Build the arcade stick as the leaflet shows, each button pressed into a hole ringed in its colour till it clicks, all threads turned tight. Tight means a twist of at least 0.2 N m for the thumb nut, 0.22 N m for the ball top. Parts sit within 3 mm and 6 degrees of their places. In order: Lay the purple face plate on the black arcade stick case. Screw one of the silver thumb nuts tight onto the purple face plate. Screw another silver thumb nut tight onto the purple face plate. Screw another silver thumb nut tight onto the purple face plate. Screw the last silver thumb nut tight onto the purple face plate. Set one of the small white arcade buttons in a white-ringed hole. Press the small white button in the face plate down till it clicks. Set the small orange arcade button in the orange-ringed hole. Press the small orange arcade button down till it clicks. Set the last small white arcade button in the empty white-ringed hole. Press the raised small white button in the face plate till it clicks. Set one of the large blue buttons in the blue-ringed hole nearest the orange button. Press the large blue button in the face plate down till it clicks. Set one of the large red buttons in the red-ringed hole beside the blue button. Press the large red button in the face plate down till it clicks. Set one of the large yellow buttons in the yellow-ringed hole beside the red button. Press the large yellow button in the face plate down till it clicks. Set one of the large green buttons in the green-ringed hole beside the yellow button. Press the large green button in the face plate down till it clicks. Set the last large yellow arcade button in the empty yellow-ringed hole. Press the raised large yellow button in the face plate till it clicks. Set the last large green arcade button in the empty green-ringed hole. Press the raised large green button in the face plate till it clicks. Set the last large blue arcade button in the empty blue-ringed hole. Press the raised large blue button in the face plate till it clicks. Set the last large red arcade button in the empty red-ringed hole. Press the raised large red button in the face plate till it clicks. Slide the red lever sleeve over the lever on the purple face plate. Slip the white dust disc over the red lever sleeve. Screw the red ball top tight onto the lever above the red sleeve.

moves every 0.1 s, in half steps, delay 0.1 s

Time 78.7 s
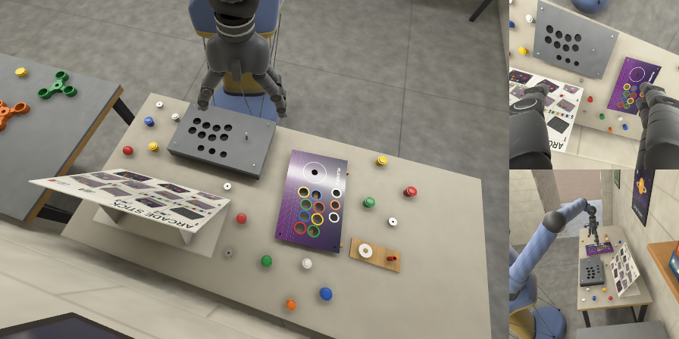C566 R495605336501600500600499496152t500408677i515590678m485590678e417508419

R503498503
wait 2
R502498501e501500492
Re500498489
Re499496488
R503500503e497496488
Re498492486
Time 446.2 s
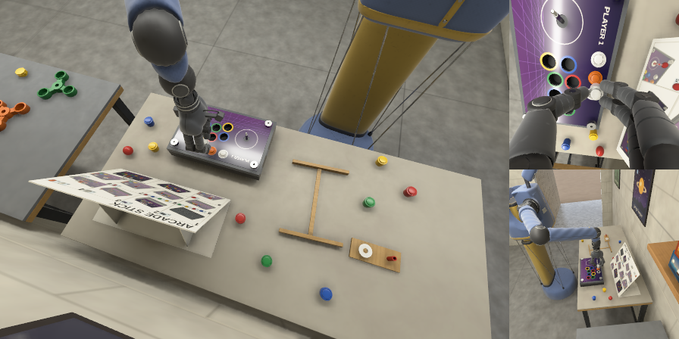C566 R457661346501600500477500403017t500480676i515519677m485520678e441534445

R476518514501508503500
R493518506501506503500
R499512502
R502504501
hold
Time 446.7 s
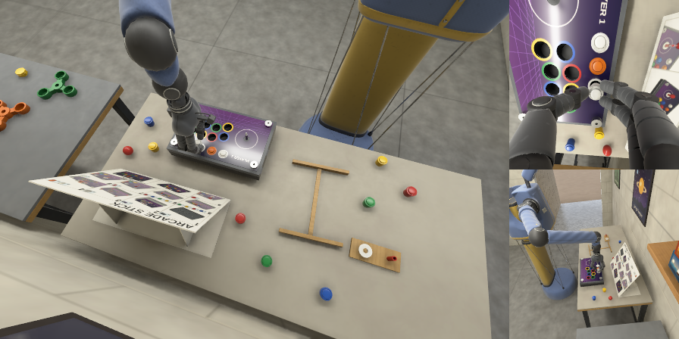C566 R453665347500600500472500404017t500480676i515519677m485520678e441535446

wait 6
R504496502
hold
hold
hold
R504498502
R504502502
R504504502
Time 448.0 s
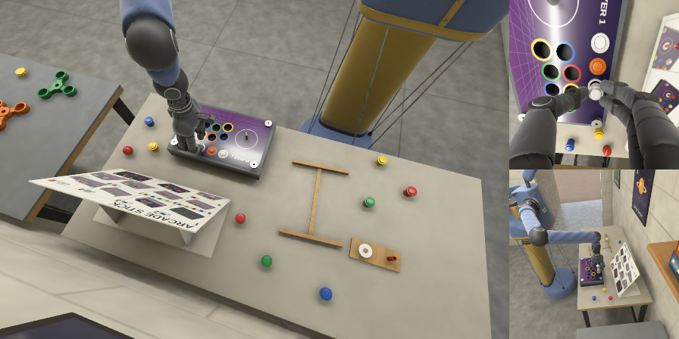C566 R453665347499600500472500404017t500480676i515519677m485520678e441536446

R504506502
R504506502
R504506502
R502504501
R502504501
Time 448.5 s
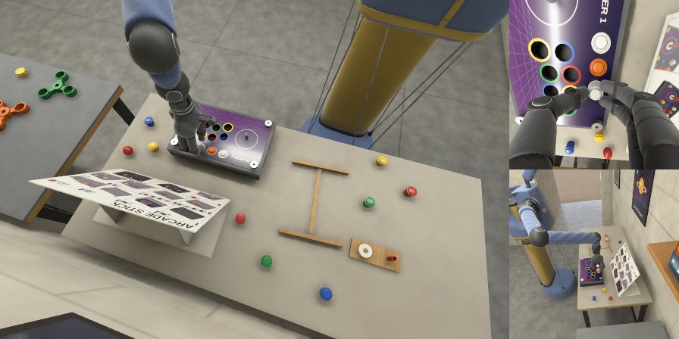C566 R453668347499600500472500404017t500480676i515519677m485520678e441537445

R504504502
R504506502
R504504502
hold
hold
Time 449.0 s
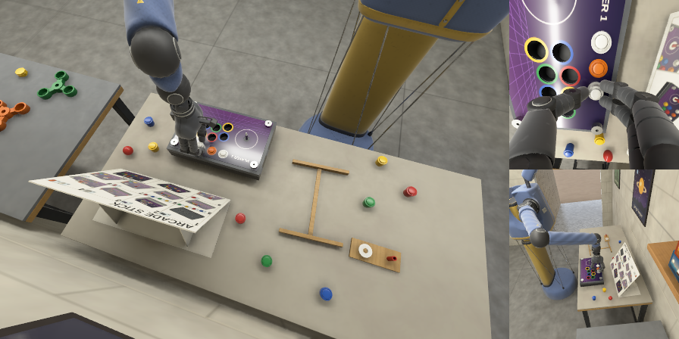C566 R454670347499600500472500404017t500480676i515519677m485520678e441538445

R502496501
hold
Rt500503499i500499500m500497499
Rt500501500i500499500m500499500
Rt500498500i500502500m500502500
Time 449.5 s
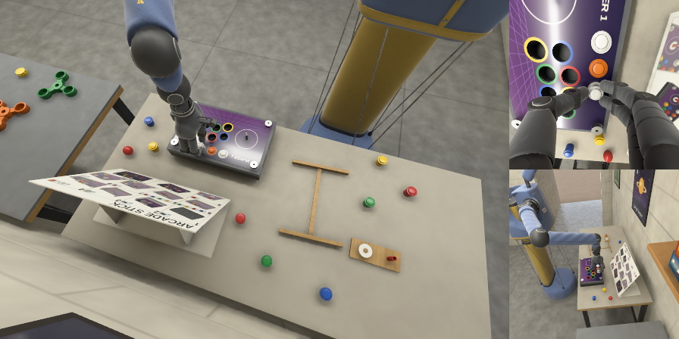C566 R453670347499600500472500404017t500480676i515519677m485521678e441538445

Rt500497500i500503500m500503500
hold
Ri500502500
Rt500498500i500502500
Ri500502500m500501500
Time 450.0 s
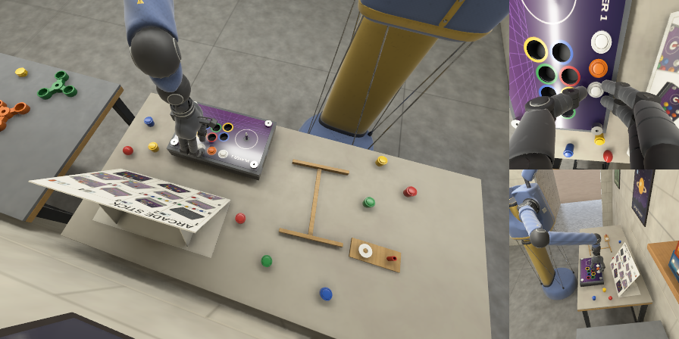C566 R453670347499600500472500404025t500476676i515523678m485524678e441538445

R504494502t500498500
R504488502i500501500
R502484496498500499500
R499480487496500500500
R496484479493500501500
R495490472490500502500
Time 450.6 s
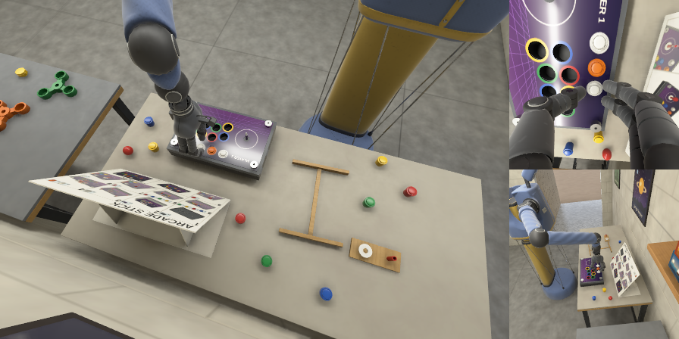C566 R453667345499600498472498404027t500474676i515524678m485524678e441537446

R495498476489500504500e499502502
R498504484487500505500
R500508496488500503500i500501500
R501508503490500502500
R501504503493500501500
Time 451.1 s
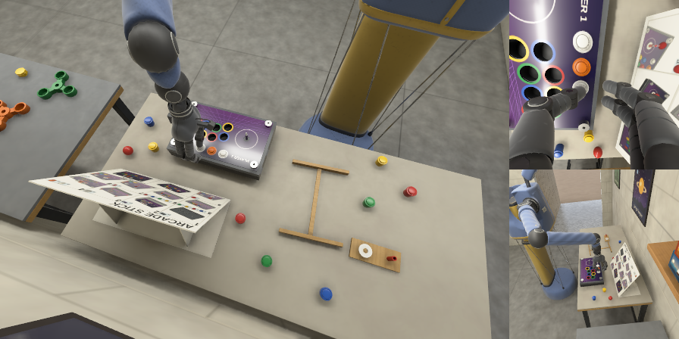C566 R452668341497599489473488404027t500474676i515524678m485524678e440538449

R502508501
Rt500499501
hold
R502506501
hold
